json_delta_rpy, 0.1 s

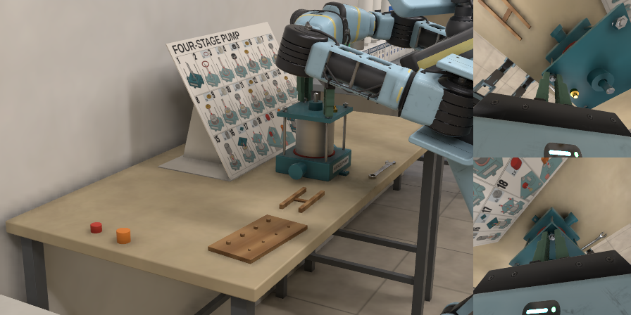R 574 -154 189, 0 -1 -100, -52 -85 1, 12. L 447 -31 189, 0 0 -100, 56 -83 0, 12. Base. Camera -266 1669 638, 48 -82 -30, -86 -50 0

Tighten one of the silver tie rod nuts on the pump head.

{"right": {"rotation": {"roll": 0.0, "pitch": -0.1, "yaw": -12.4}, "grip": 0.00}, "left": {"rotation": {"roll": 0.1, "pitch": 0.0, "yaw": -12.5}, "grip": 0.00}}
